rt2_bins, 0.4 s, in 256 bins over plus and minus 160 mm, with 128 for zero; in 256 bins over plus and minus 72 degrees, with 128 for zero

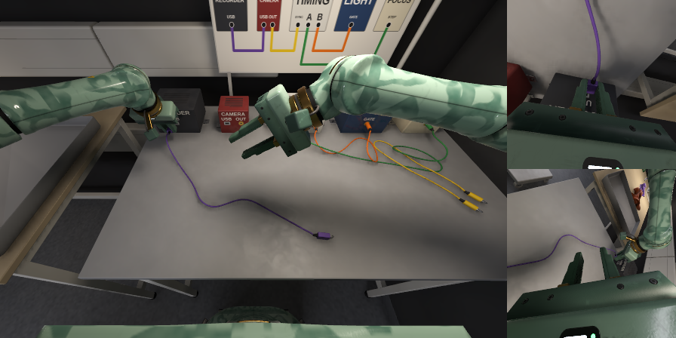R 433 24 193, -1 81 -59, 31 56 76, 32. L 648 275 55, 41 1 -91, -1 100 1, 17. Base. Head 0 52. Camera 163 0 463, 61 0 -79, 0 -100 0

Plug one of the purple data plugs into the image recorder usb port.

0 128 128 128 128 128 128 181 133 122 127 128 128 128 255 128 128 128 128 128
